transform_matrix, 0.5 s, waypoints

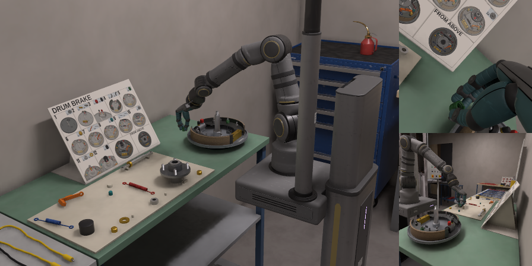R 512 22 974, 0 0 -100, 98 -20 0, 7, tips 13 28 104, 21 47 106, 6 48 106. Base. Camera -597 1422 1689, 55 -74 -38, -81 -58 -3
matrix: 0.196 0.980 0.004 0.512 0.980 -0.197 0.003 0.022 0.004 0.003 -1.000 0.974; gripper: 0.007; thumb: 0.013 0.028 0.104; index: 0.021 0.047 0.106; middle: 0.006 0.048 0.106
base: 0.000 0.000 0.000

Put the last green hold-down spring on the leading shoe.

matrix: 0.205 0.979 0.004 0.460 0.979 -0.205 -0.006 -0.056 -0.005 0.005 -1.000 0.960; gripper: 0.000; thumb: 0.014 0.036 0.102; index: 0.019 0.042 0.104; middle: 0.005 0.045 0.104
